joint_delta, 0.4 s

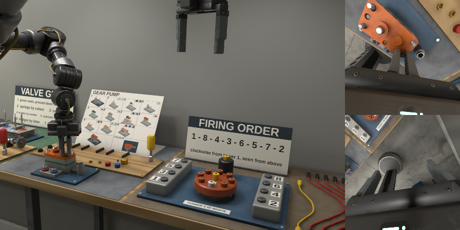R joints -30 147 39 91 -81 46 128, 499 -389 487, 0 0 -100, 0 -100 0, 110. L joints 95 27 -125 124 -60 -14 -122, 395 209 84, 0 0 -100, 83 -56 0, 13. Torso joints 866. Camera 36 -891 484, 60 77 -22, 79 -61 3

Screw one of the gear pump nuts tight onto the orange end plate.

R500500500501500500501500 L502499501501499502497515
